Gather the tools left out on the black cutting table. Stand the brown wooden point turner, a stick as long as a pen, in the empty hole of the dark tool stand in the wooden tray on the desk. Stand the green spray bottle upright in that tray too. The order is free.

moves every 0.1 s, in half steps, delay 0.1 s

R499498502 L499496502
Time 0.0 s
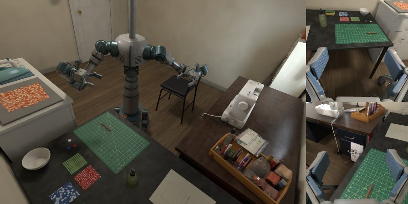C537 R430635470596521482482499402096e373683533 L570644506421521442439492579096e595672605

B500499498
B499498492
R496496503 L496496503 B497496483
B495493474
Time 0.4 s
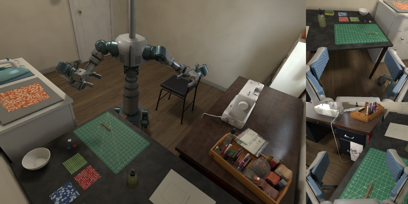C537 R429635470596521480480499402096e372683534 L569644504420521443441492580096e595672603

B494490466
B493488458
B491487450
B490485443
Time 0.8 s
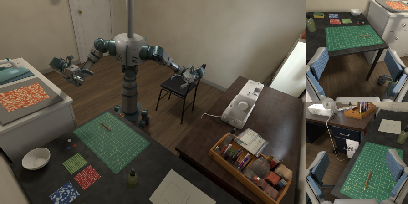C537 R411634479593521470470499405096e363683546 L554644497415521452450492586096e592672594

B489484437
B488482433
B486481427
B486480423
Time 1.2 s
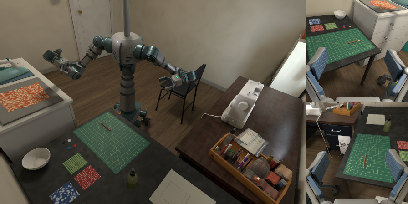C537 R384635498586521453452499412096e350683572 L528644489407521469467492594096e584672577

B485479419
B485478418
B484478417
B484479417
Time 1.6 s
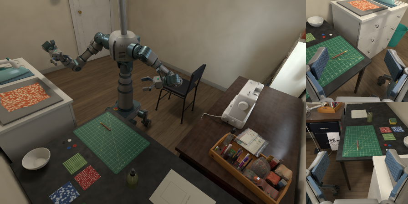C537 R355635529572521434432499426096e340683608 L493644485403521493491492599096e569672557

B485479418
B485479418
B485479420
B486480424
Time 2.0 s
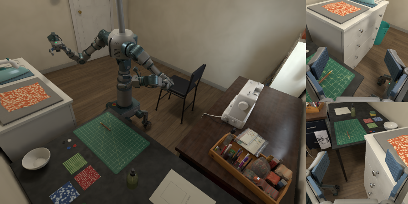C537 R335635566553521418416499445096e340683646 L458644490404521517515492599096e549672542

B487481429
B488483433
B489484439
B490486446
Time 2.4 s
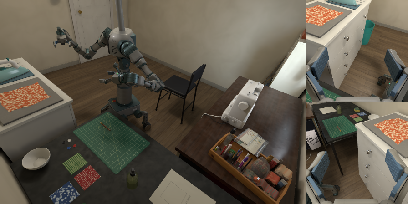C537 R325635601535521409407499464096e347683679 L429644501409521536535492593096e529672532

B492488454
B493490461
B495491468
B496494477
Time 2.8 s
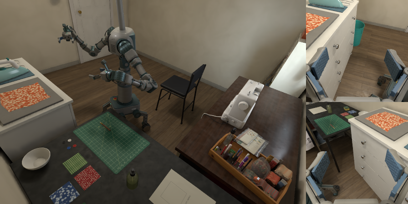C537 R323635624523521405403499476096e356683700 L413644511415521548547492588096e515672528

B498496486
B499498494
hold
hold
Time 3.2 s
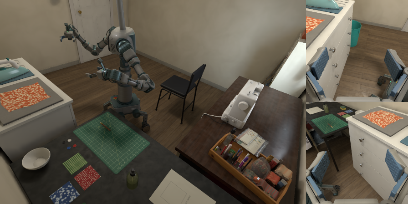C537 R323635630519521404402499480096e359683707 L409644514417521551551492586096e510672528

hold
hold
hold
hold
L498502499492500498460
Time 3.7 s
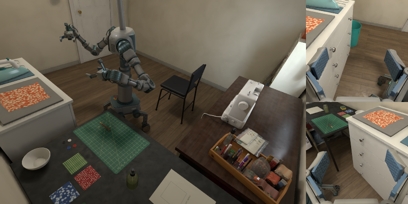C537 R323634629520521404402499480096e359683707 L409644514417521551550492586096e510672528

L495508493484500496460
L492514489477500492460
L489520487471500491460
L488522484465500490469
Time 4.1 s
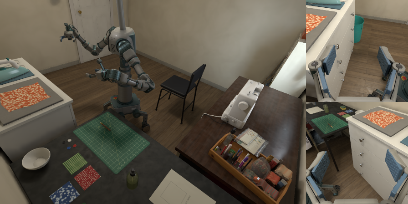C537 R323634630520521404402499480096e359683707 L408646512417529548550499586065e510670526

L490524481464498487500
L491524479464496487500
L492524477464494487500
L492526477464494487500
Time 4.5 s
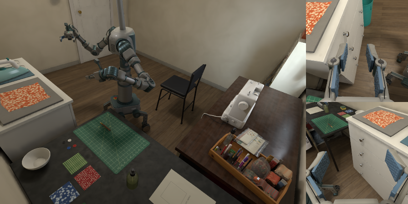C537 R323634630519521404402499480096e359683707 L405652507420547538550517585034e509666522

L493526476465492485500
L494526474465490485500
L495526475467490485500
L498528474467488485500
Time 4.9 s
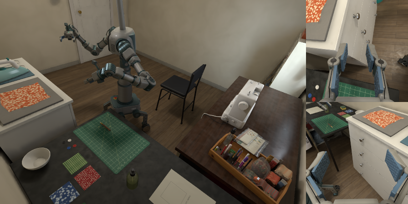C537 R323634630519521404402499480096e359683707 L403659502424562519549534580034e510661519

L501530473468488483500
L504530472468486483500
L504530472469484481500
L505530471470484479500
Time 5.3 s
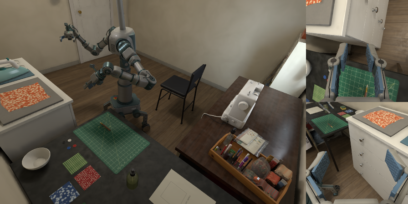C537 R323634630519521404402499480096e359683707 L403666495432573497547547575034e511657518

L507532470473484479500
L511532472476482478500e494462478
L513534471478482474500e489460474
L515534472478482472500
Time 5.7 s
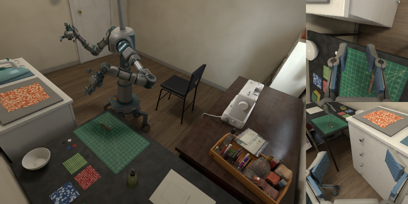C537 R323634630519521404402499480096e359683707 L404673488446580474546554571034e510651514

L515536472481482472500
L519536474482482470500
L520534475486484467500
L522534476489484467500
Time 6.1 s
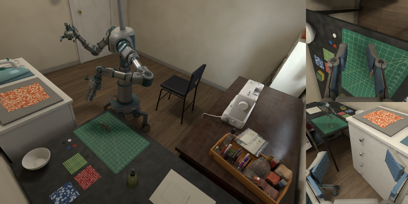C537 R323634630519521404402499480096e359683707 L408682482468584457549554569034e505644508

L521534477491484466500
L522534480494486465500
L523532483497488464500
L524532486499490463500
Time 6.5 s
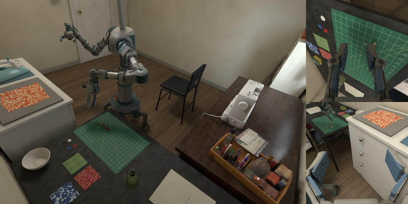C537 R323634629519521404402499480096e359683707 L412690476495586449553546571034e494634501

L523532487500492462500
L520530488502494462500
L521528491502496462500
L523526492505496462500
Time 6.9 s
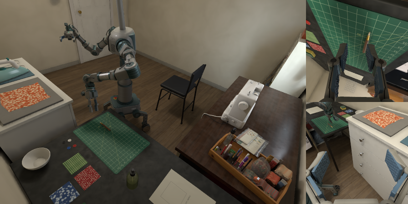C537 R323634629519521404402499480096e359683707 L416698473522583449560530574034e479622495

L522526494507496463500
L516524495506498467500e414468499
L515520497506500472500e421474503
L513512498505500478500e436486504
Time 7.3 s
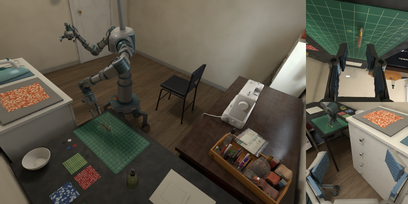C537 R323634629519521404402499480096e359683707 L421704471545576453564510577034e461615494

L510508499504500484500
L504502500502502492500
hold
hold
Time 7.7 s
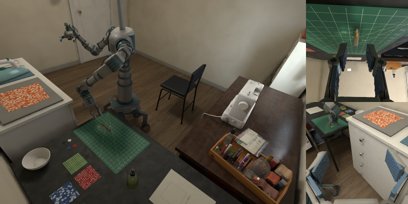C537 R323634630519521404402499480096e359683707 L422707470554571454565500576034e452614495

hold
hold
L503494504
L503492504
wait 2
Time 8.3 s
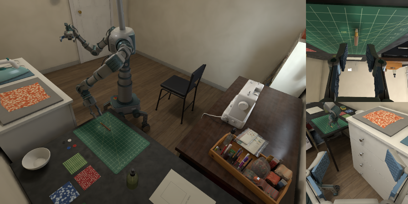C537 R323634630520521404402499480096e359683707 L422707470554571454565500576034e453613495

hold
L518506487
L533516472500498500500
L539522466
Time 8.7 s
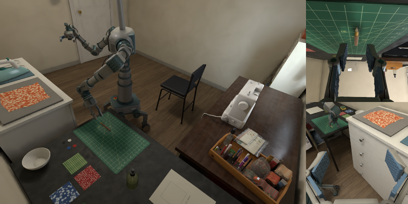C537 R323635630520521404402499480096e359683707 L425708468554571454565500576034e454614495

L538524468e504506500
L528524478e486500501
L516520488
L509516496
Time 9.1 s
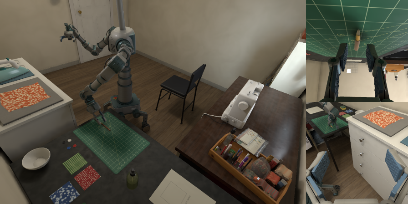C537 R323634629519521404402499480096e359683707 L431714462554571455564500577034e456615494

L505512498
L504504500
hold
hold
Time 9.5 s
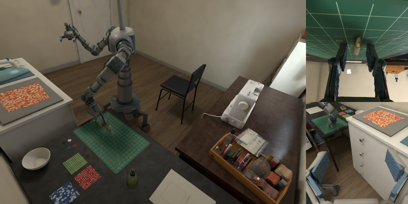C537 R323634629520521404402499480096e359683707 L432716461554571455564500577034e454616494

hold
L501496503498500499466
hold
L502496501500500500500
hold
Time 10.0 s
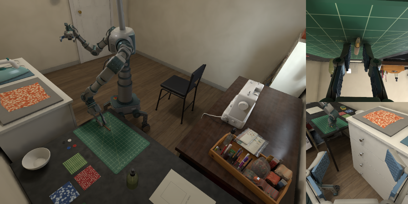C537 R323634630520521404402499480096e359683707 L432716461555570454564500577013e454616494

hold
L501496503
L501486503
L501468503
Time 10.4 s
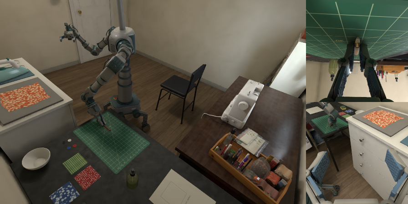C537 R323634630520521404402499480096e359683707 L432716461554571455564500577009e454616494

L501444503
L502424501
L504420502
L504428502
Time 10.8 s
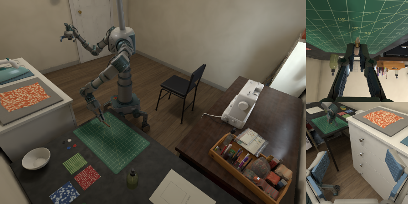C537 R323634630520521404402499480096e359683707 L432704461554571455564500577009e462613494

L502450501
L502474501
hold
hold
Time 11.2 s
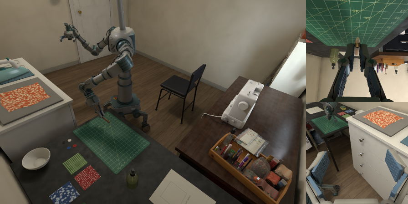C537 R323634630520521404402499480096e359683707 L432696461554571455564500577009e468612495

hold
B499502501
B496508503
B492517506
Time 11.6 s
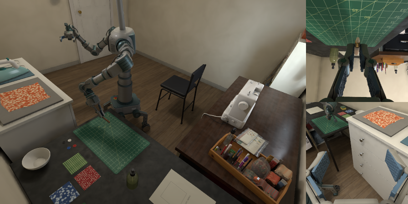C537 R323635629520521404402499480096e359683707 L433696461555570455564500577009e468612495

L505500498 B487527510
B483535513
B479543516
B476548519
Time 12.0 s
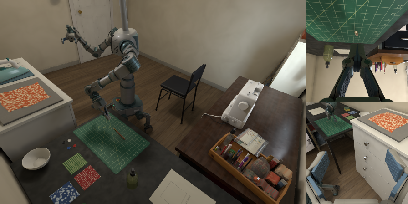C537 R333635617523521405403499476096e366683696 L448696452556570456561500579000e481612488

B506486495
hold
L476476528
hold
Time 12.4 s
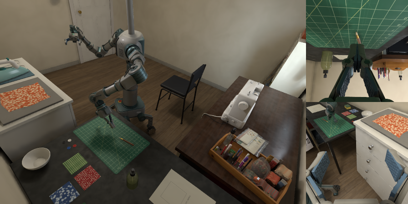C537 R339634610522524405403498477096e372683694 L452701446555572458562498579000e485611484

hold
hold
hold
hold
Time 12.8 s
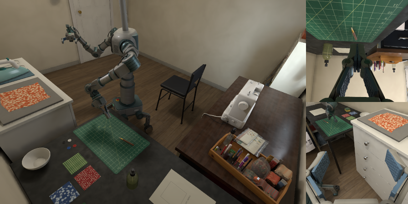C537 R331635620523520405403499476096e365683696 L446695455556570456561500579000e481611488

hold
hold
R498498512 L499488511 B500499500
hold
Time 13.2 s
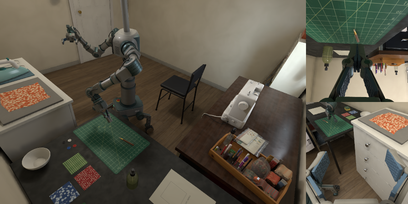C537 R333634615523522405403499477096e367683695 L448697451556571457561500579000e482612486

L501496503
hold
hold
L517506486500496500534
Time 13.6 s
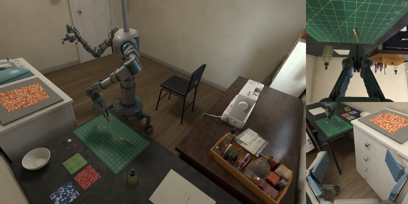C537 R333634616523521405403499477096e366683695 L448697452556571457561500579000e482612486

L532516470500490500500
L552528451500484500500
L560534439499480502500
L549528447499484502500
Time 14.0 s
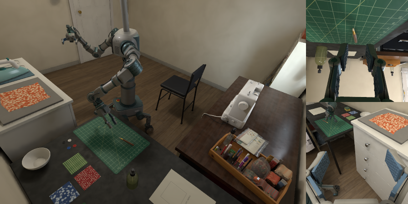C537 R333634616523521405403499477096e366683694 L456702443560571462554499584034e483614486

R501498503 L532518465499490502500
L515504485500496500500
hold
hold
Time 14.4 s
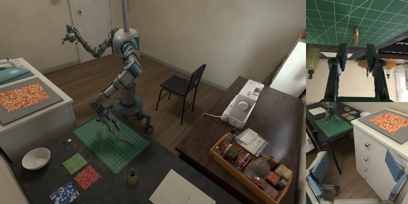C537 R333634615523521405403499477096e366683694 L461706436562571467548499588034e482616486

hold
L523506492
L543518480497500501500
L553526474
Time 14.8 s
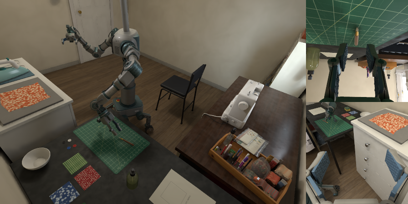C537 R333634616523521405403499477096e366683694 L464707435562571466548499588034e483617486

L547526476
L536524483
L523522492
L511516497
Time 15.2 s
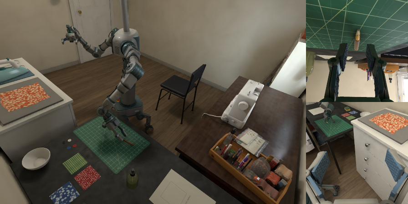C537 R333634615523521405403499477096e366683694 L473714430562571466548500588034e486620486

L507510499
L504504500
hold
hold
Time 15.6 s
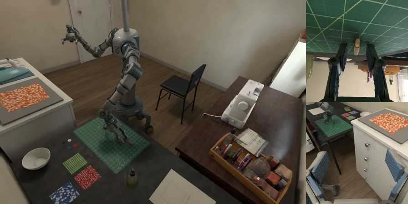C537 R333634615523521405403499477096e366683694 L474717429562571466548500588034e484621485

L501494503500500500466
hold
hold
L501496503
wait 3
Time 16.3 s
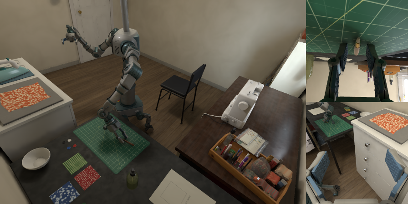C537 R333634616523521405403499477096e366683694 L474717429562571466548500588031e483621485

hold
hold
hold
L503492504
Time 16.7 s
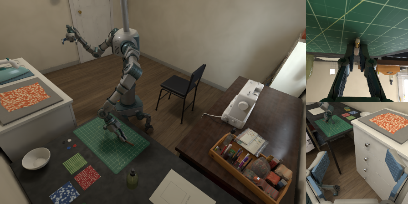C537 R333634616523521405403499477096e366683694 L474717429562571466548500588009e483621485

L503476504
L502456501
L502432501
L504420502498500499500e575534518
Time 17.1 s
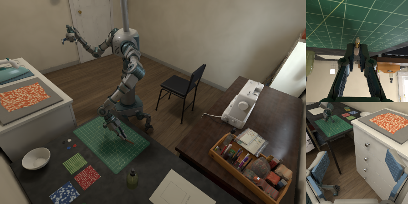C537 R333634615523521405403499477096e366683694 L474711429562571466548500587009e488621486

L503424504e571558520
L507436504
L505458503
hold
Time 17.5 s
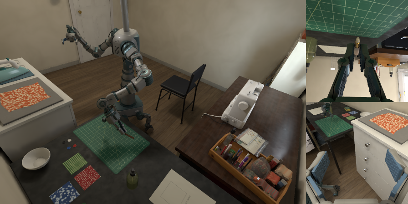C537 R333634615523521405403499477096e366683694 L474697429561571466548501588009e503632490

hold
hold
hold
L503494504
B500502501
